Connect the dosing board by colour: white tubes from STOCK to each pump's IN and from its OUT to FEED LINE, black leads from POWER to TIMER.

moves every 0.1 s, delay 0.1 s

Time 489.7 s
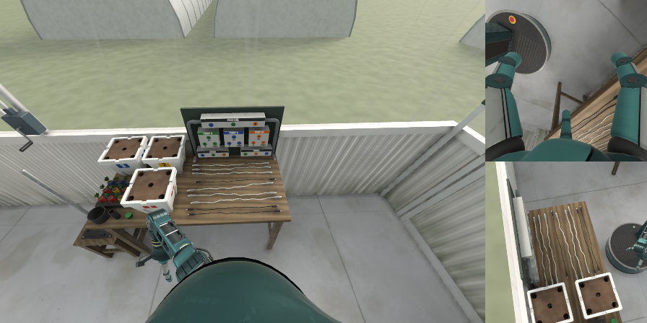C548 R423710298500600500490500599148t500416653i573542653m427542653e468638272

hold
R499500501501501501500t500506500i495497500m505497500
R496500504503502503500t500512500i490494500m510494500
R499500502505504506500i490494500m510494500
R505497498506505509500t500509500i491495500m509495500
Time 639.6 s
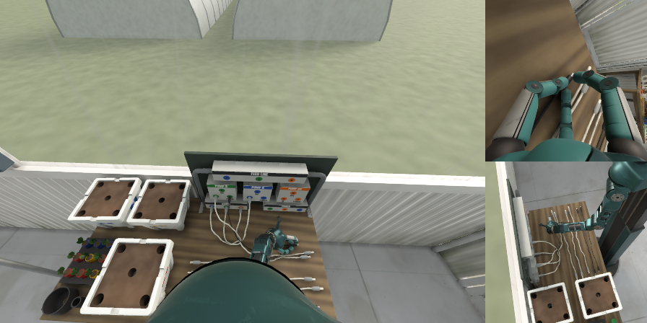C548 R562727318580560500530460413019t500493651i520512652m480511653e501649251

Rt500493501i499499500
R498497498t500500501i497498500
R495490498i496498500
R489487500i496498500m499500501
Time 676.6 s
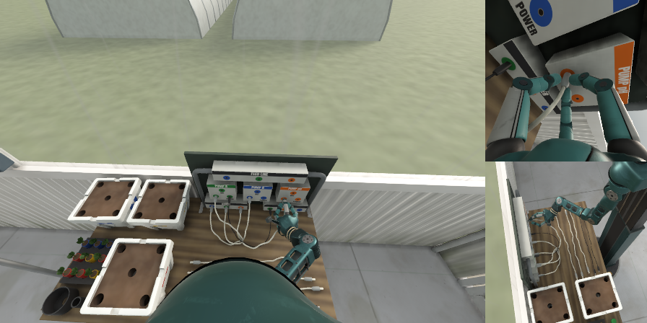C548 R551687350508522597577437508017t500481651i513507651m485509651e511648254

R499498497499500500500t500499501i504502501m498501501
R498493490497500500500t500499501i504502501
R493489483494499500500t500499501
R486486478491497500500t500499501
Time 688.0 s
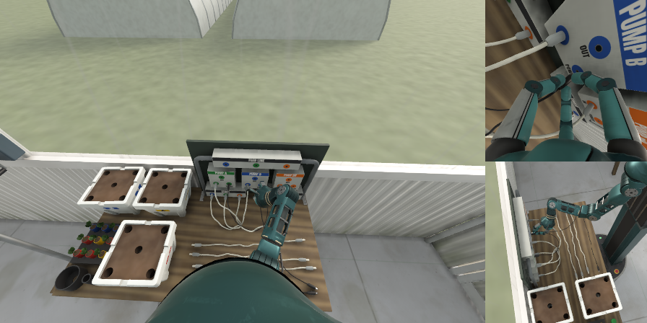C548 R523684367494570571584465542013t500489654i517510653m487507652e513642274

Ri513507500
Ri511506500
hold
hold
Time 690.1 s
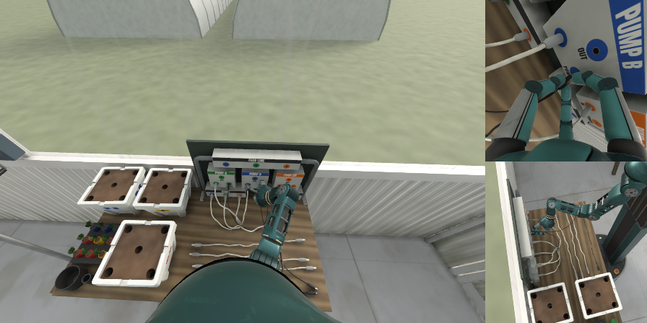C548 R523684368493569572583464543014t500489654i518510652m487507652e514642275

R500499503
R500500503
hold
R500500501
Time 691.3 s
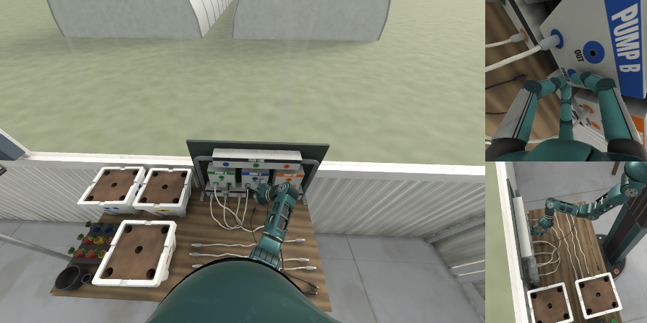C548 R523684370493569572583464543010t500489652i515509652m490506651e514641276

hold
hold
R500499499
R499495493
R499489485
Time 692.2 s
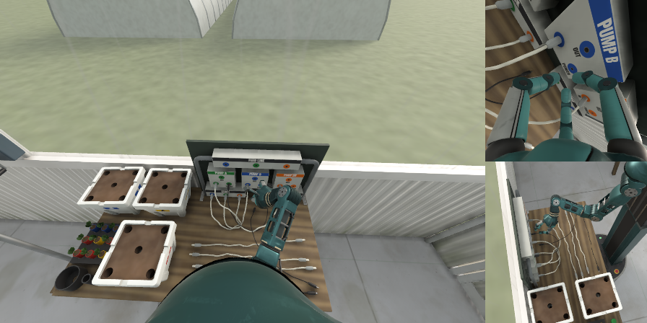C548 R522675361495568573584464540025t500479652i518510652m482510653e511645269

R483503481505514500500
R482511481505514499500
R485521483504514499500
R489529487503514499500
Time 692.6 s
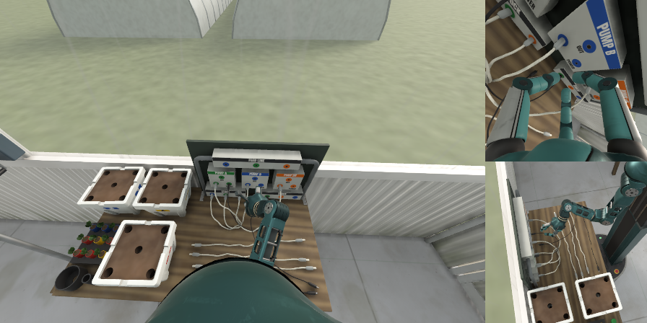C548 R516675352511563577590461520025t500479652i518510652m482510653e502649252

R493539491502511500500
R496546495502507500500
R498548498501504500500
R499548499500502500500
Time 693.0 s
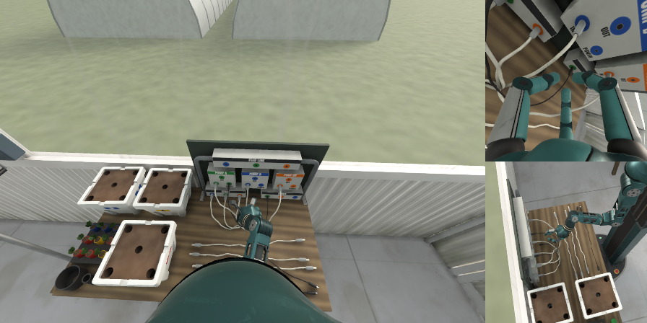C548 R513691348524561576592460503025t500479652i518510652m482510653e498649242

R500543499500501500500
R500536499
R500526500
R500516500
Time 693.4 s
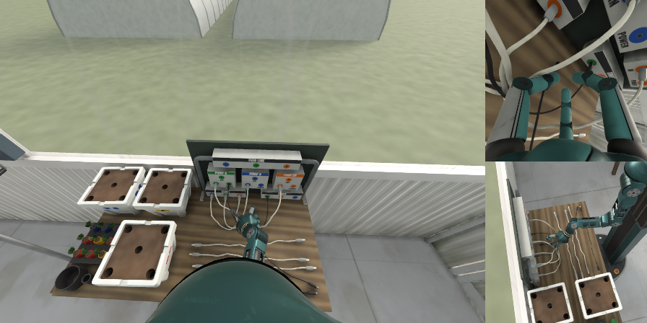C548 R512710348526560575592460501025t500479652i518510652m482510653e499649243

R500508500
R500503500
hold
hold
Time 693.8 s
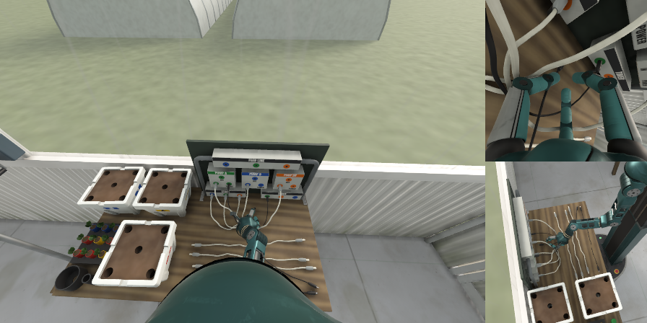C548 R512715348526560575592460501025t500479652i518510652m482510653e499649244

hold
R500488500
R500475500
R500461499
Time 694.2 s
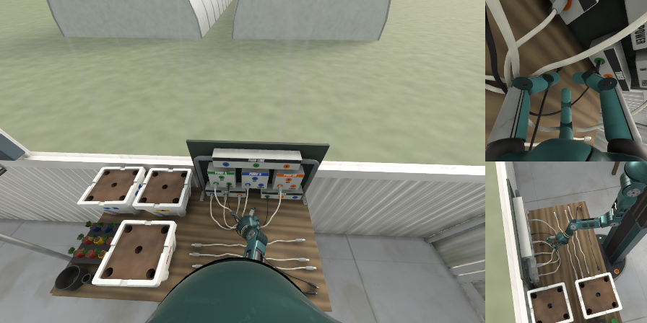C548 R512713348526560575592460501025t500479652i518510652m482510653e499649244

R500452497
R499451492499499500500
R499461484499498501500
R499489472500496503500
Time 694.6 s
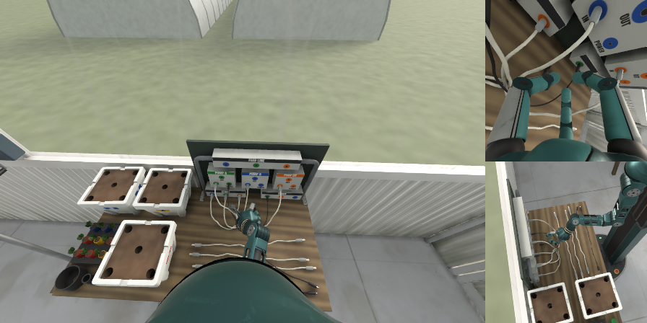C548 R512693346525561575592460502025t500479652i518510652m482510653e498649239

R499519462501495506500
R500533458503495507500
R500535459504495508500
R500535468503497507500
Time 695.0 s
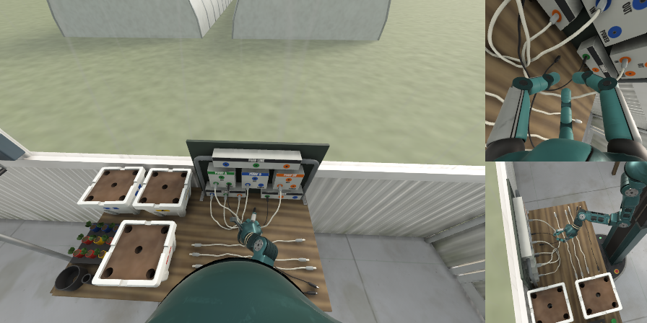C548 R512697331515562577594467508025t500479652i518510652m482510653e492648228

R500533480502498505500
R500526491
R500517497
R500509499500500500500
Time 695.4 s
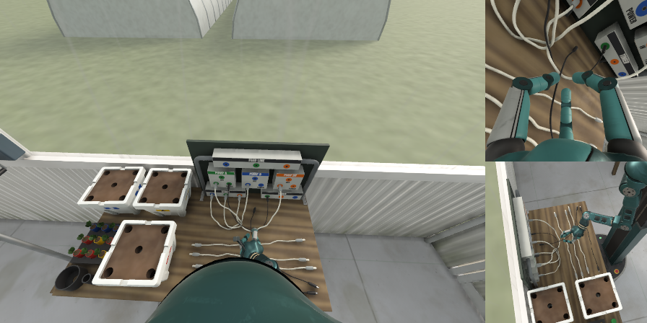C548 R511710321507559580596475510025t500479652i518510652m482510653e487647228

hold
hold
hold
hold
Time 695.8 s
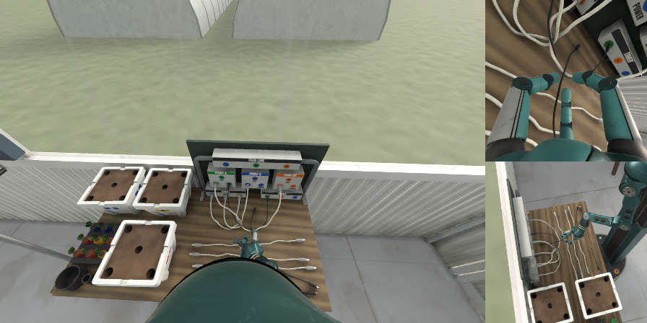C548 R511713321507559580596474510025t500479652i518510652m482510653e487647229

R500492507499501499500
R500483514499501498500
R500474521499502496500
R500467527498503494500
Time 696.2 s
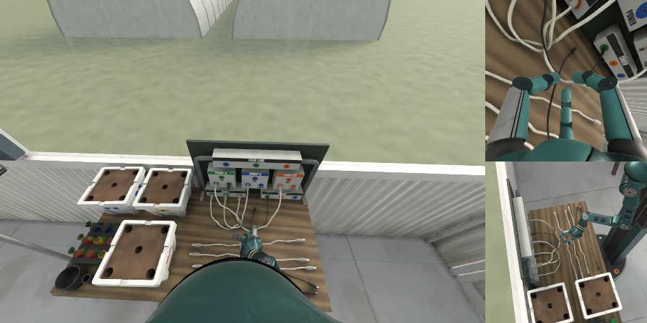C548 R511708325510560579596472509025t500479652i518510652m482510653e488648228

R499463530498503494500
R499463530499504495500
R500465530499504495500
R501471530499504495500
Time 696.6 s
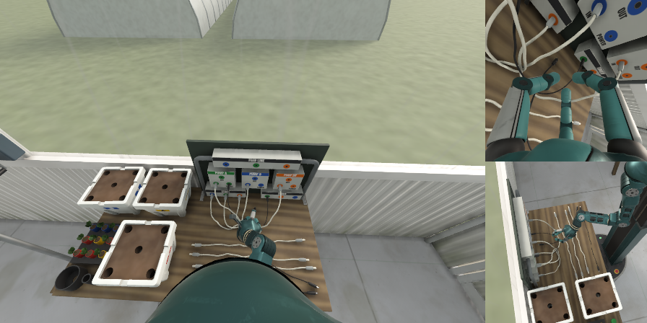C548 R511692338519561577593464505025t500479652i518510652m482510653e494648231

R501497523499503496500
R501526515
R501542508
R500545503501500500500
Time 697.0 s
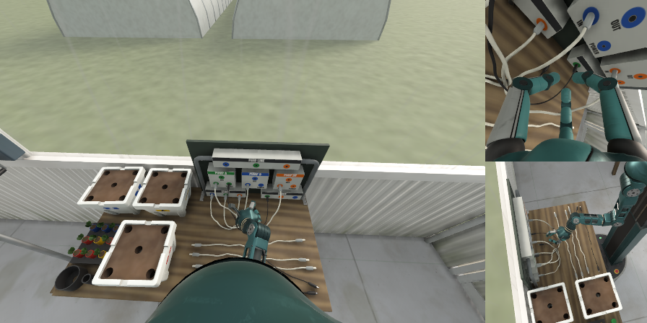C548 R512695347525561575592460502025t500479652i518510652m482510653e498649239

R500541500
R500535499
R500525499
R500515500
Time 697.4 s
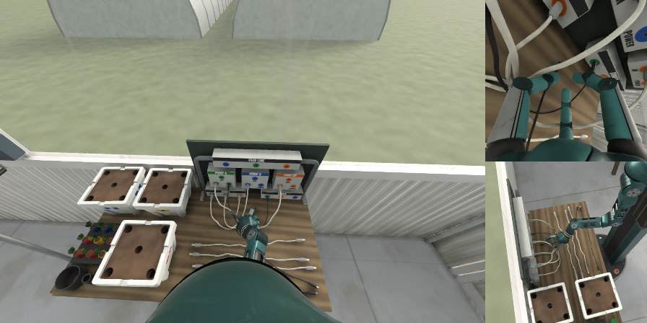C548 R512712347525560576591460502025t500479652i518510652m482510653e498649242

R500507500
hold
hold
hold
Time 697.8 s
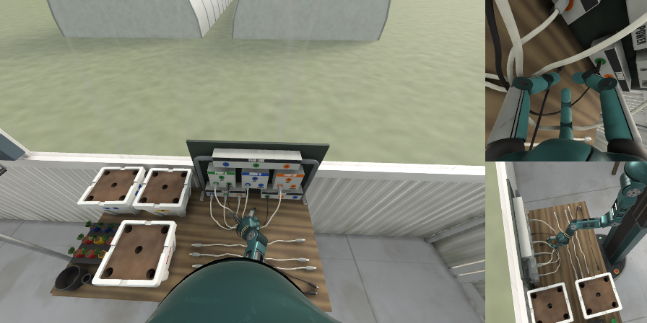C548 R512714347525560576592460502025t500479652i518510652m482510653e499649244

hold
R502506507
R505512513
R506513516500501500500
R506514516
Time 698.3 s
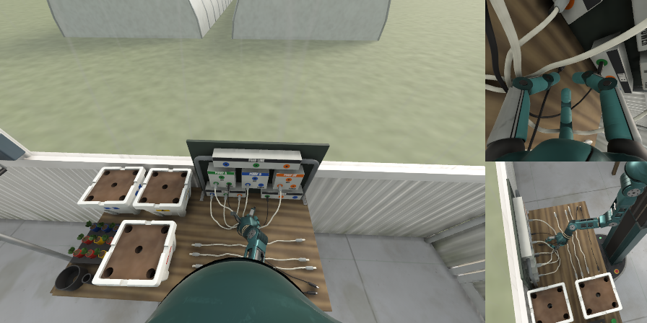C548 R513717350525560576592460502025t500479652i518510652m482510653e500649248

R505513516
R505511514t500501500
R503507509
R501504503
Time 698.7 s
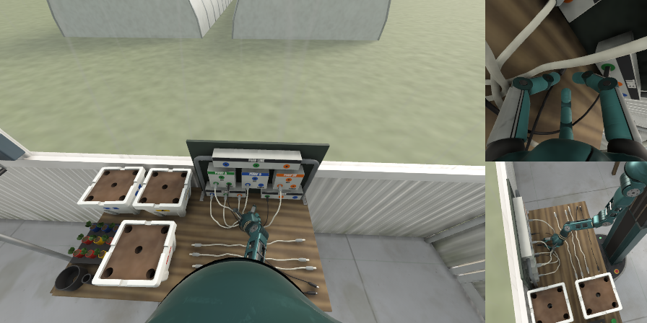C548 R515723357526560576591460501025t500479652i518510652m482510653e502648258

hold
R500500500500501500500
hold
Rt500499500
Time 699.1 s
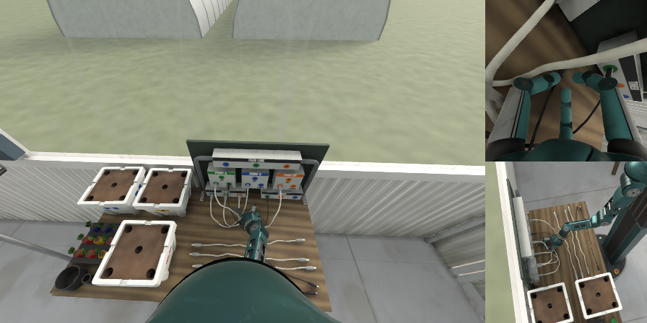C548 R516724358526560576592460500024t500480652i518510652m482510653e503648259

R500500500
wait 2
R502502512500497500500t500502499i497498499m503498499
R504504523500495500500t500509496i488493494m512493494
R504507521t500503499i496498498m504497498
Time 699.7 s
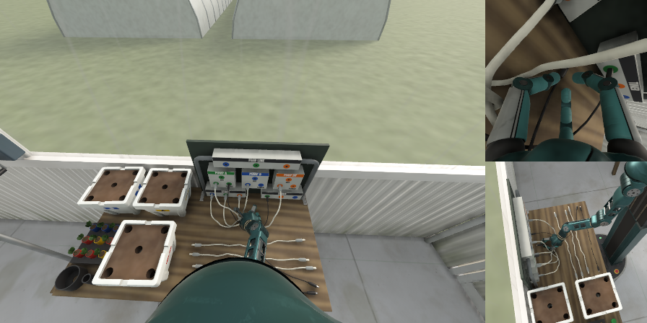C548 R516724360525560576592460502024t500480652i518510652m483510652e504647262

R502510510499499500500t500510496i488493494m512493493
R500509502t500496502i506503503m494504503
R500507499t500495503
Rt500492504m491505505
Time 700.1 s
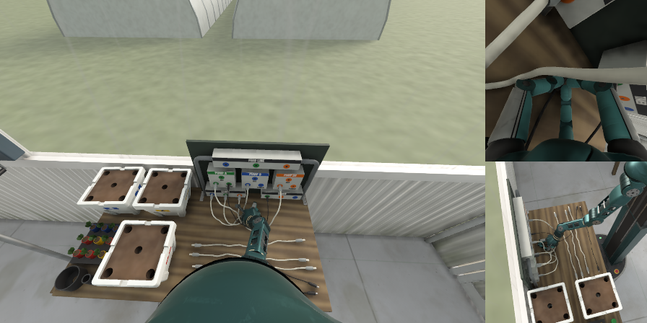C548 R517727365522560577591460505005t500487649i508505648m491505648e506644272

Rt500493503i504502502
Rt500493503
hold
R500503500t500493503
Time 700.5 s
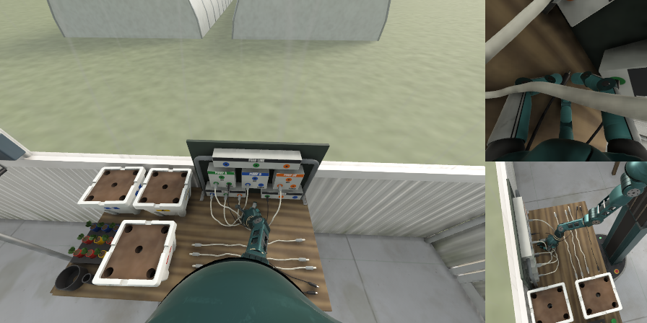C548 R517728365522560577591460505019t500483652i516509652m485509652e507644273

Rm497502501
Rt500517497m517490492
Rt500519496
hold
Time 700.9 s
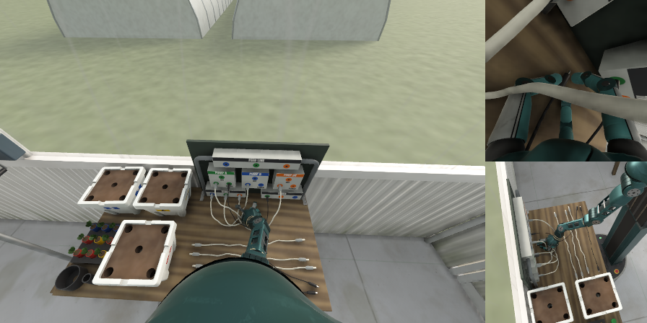C548 R517728365522560577591460505017t500484652i516509652m486508652e507644274

Rt500512496m515491492
hold
hold
Rm516491491
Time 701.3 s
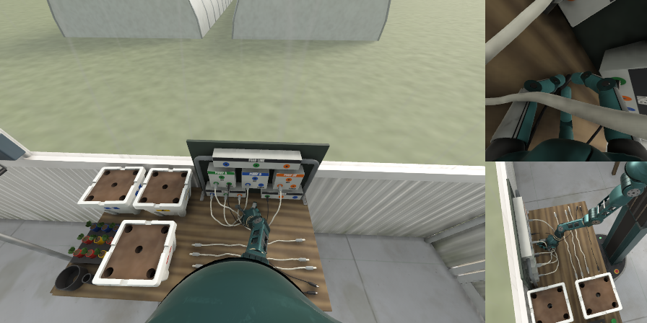C548 R517728365522560577591460505014t500489654i516509652m487508652e507644274

Rt500510495
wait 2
R500497500
R500491500
R500480501
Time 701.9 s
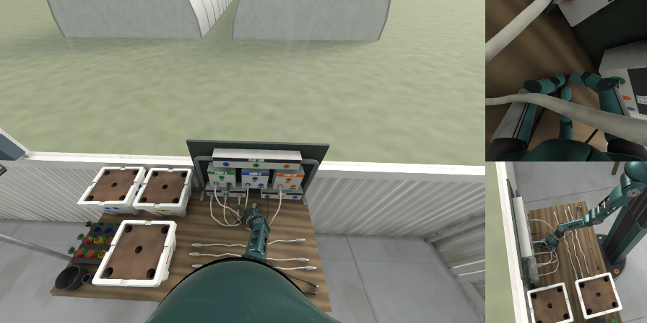C548 R517727365522561576591460505014t500489654i516509652m487508652e507644272

R500471500
R500464500
R500459500
R500455500
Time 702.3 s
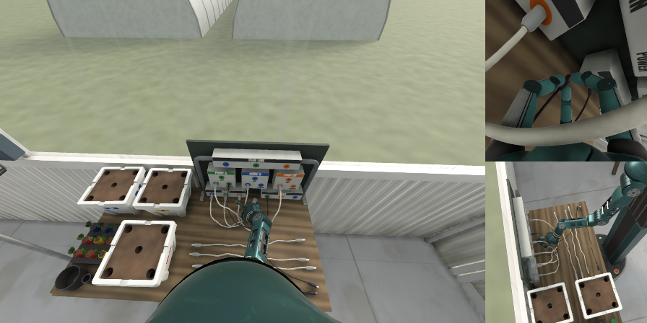C548 R517713365522561576591460505014t500489654i516509652m487508652e504647264

R500452500
R500451501
R500452501
R500458501
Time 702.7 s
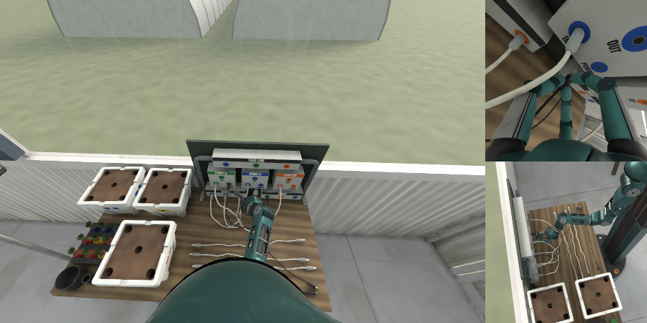C548 R517692365522561576591460505014t500489654i516509652m487508652e503648258

R500467501
R500482500
hold
hold
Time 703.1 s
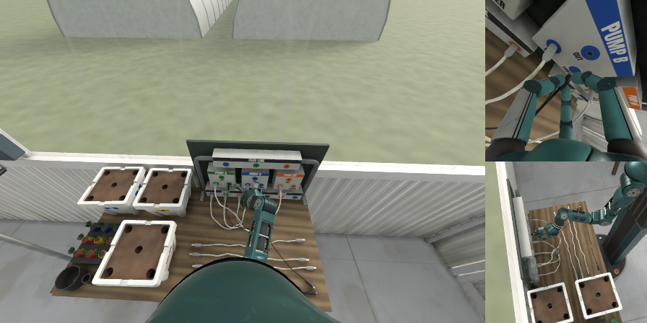C548 R517681365522561576591460505014t500489654i516509652m487508652e503648259

hold
hold
R503497498500497500500
R506493494500494500500
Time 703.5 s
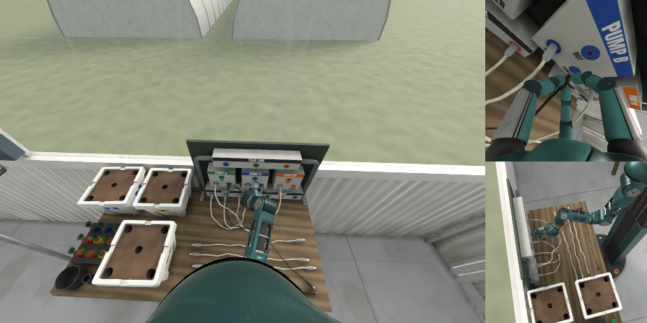C548 R517681365522561576591460505014t500489654i516509652m487508652e503648259

R509492492500491500500
R510494491500488500500
R510498493499487500500
R508504497499487500500
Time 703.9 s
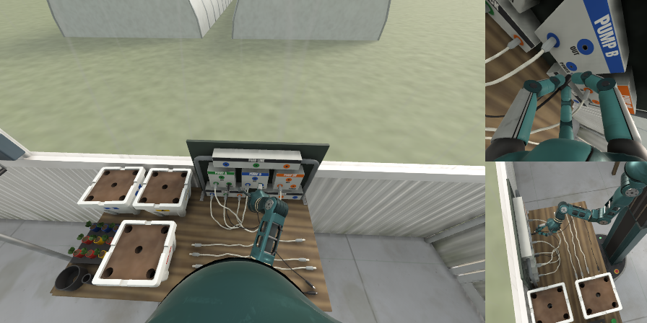C548 R520678361510561579589460520014t500489654i516509652m487508652e505648259

R507509507500489500500
R505513514500492500500
R503512514500495500500
R501509510
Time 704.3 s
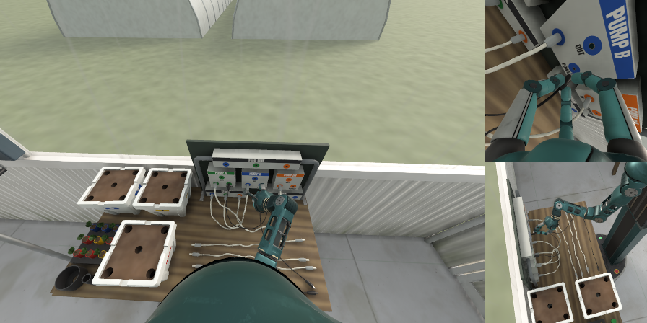C548 R523682365498561579586460533014t500489654i516509652m487508652e509646265

R500505505
R500501502
hold
R500500500
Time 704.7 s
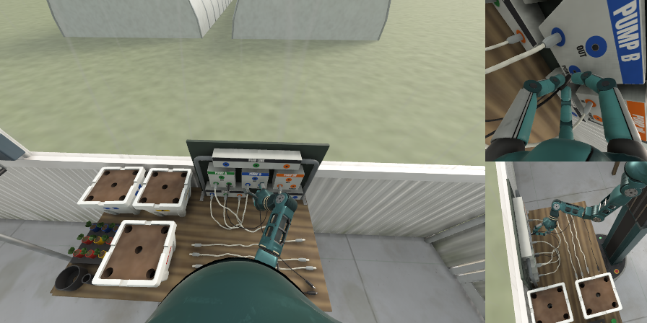C548 R523684367497561579585460534014t500489654i516509652m487508652e511645268

hold
hold
R500500501501500500500
R500500502503500500500
R500500503
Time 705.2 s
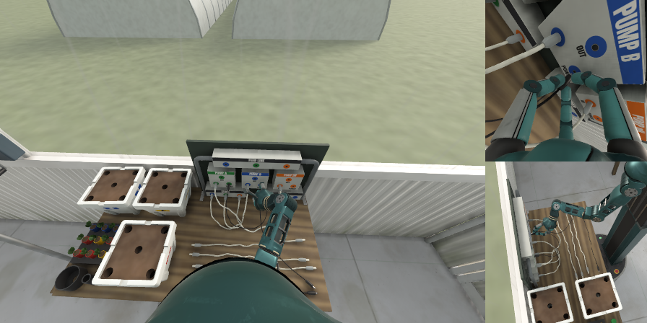C548 R523684367497560580585460533014t500489654i516509652m487508652e511645268

R501500504
R501500504
R500500504
R500500503
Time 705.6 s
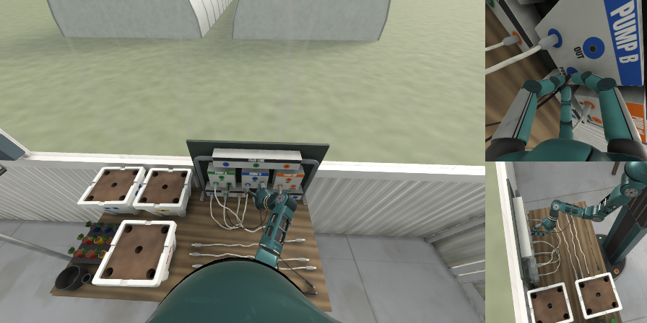C548 R523684369497559581585459533014t500489654i516509652m487508652e511645268

R500500502
hold
hold
hold
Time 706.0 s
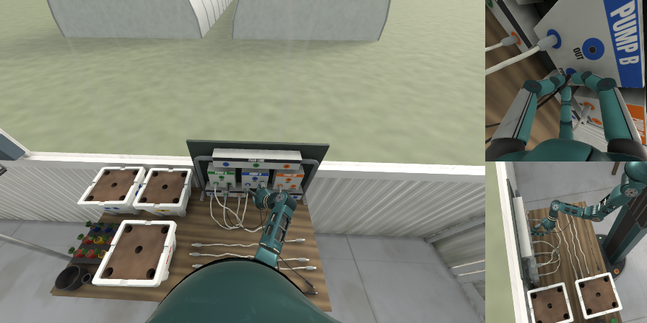C548 R523684370497559581585459533014t500489654i516509652m487508652e511644269

R500499503
R500499505
R500499507
R500499507
